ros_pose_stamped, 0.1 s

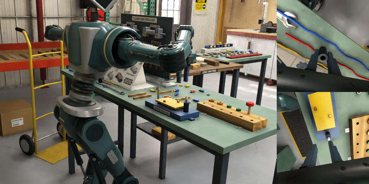R 276 -360 180, 0 -1 -100, 100 0 0, 31. L 270 379 36, 0 0 -100, -35 94 0, 24. Base. Camera -679 -1328 506, 57 77 -28, 81 -59 3
right_pose: {position: {x: 0.2756, y: -0.3602, z: 0.1800}, orientation: {x: 0.709, y: 0.705, z: -0.003, w: 0.002}}
right_gripper: {position: 0.0312}
left_pose: {position: {x: 0.2700, y: 0.3792, z: 0.0358}, orientation: {x: 0.178, y: -0.984, z: -0.001, w: 0.002}}
left_gripper: {position: 0.0236}
base: {forward: 0.0000, left: 0.0000, turn_left: 0.000}

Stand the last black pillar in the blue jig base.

left_gripper: {position: 0.0000}
base: {forward: -0.0001, left: -0.0001, turn_left: 0.000}
